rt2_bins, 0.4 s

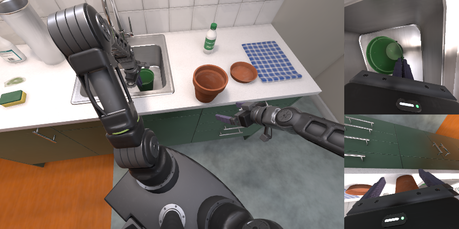R 446 42 974, 23 61 -76, -93 36 0, 110. L 374 544 869, 19 8 -98, -89 -40 -21, 5. Camera 24 41 1562, 38 29 -88, 60 -80 0

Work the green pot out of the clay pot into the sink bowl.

0 128 128 128 128 128 128 0 128 128 126 128 128 128 255
